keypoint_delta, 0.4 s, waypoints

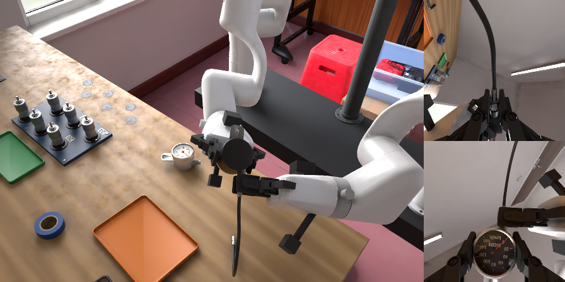R 36 495 471, 8 -38 -92, 96 28 -3, 58. L 63 508 418, -97 -24 -2, 21 -84 -51, 15. Camera 730, 0 69 72, 100 0 0

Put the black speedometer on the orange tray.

R500500500508501499491495500 L500500500505480488495521512
